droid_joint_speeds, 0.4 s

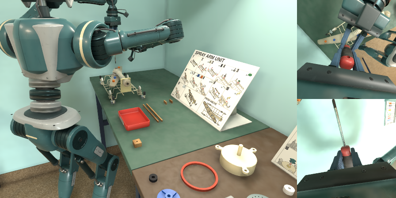R joints 107 56 -120 112 -147 -29 -125, 459 -53 284, 20 98 -5, -98 20 -1, 27. L joints 132 -3 -119 68 -40 84 -33, 459 -50 318, 0 1 -100, -100 0 0, 31. Torso joints 388. Base. Camera -594 -688 466, 85 33 -42, 36 -93 0

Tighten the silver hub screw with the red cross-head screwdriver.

[0.00, 0.00, 0.00, 0.00, 0.01, 0.01, 0.00, 0.62, 0.00, 0.00, 0.00, 0.00, 0.00, 0.00, 0.00, 1.00, 0.000, 0.000, 0.000, 0.000]
